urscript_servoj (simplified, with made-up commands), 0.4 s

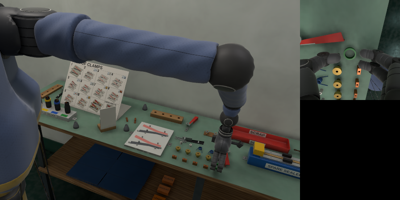R joints 87 120 -124 91 -53 1 -89, 90 -949 22, 0 0 -100, -86 52 0, 41, tips 0 -33 159, 15 31 160, -15 31 160. Torso joints 842. Base. Camera -735 -443 863, 85 -16 -49, -16 -99 6
servoj([1.5248, 2.0961, -2.1671, 1.5812, -0.9289, 0.0115, -1.5456])
rq_move(186)
set_thumb([0.000, -0.033, 0.159])
set_index([0.015, 0.031, 0.160])
set_middle([-0.015, 0.031, 0.160])
set_torso([0.842])
set_base([0.000, 0.000, 0.0000])

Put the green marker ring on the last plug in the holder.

servoj([1.5521, 2.0812, -2.2224, 1.5588, -0.8957, 0.0095, -1.5486])
rq_move(187)
set_torso([0.844])
set_base([0.000, 0.000, -0.0003])
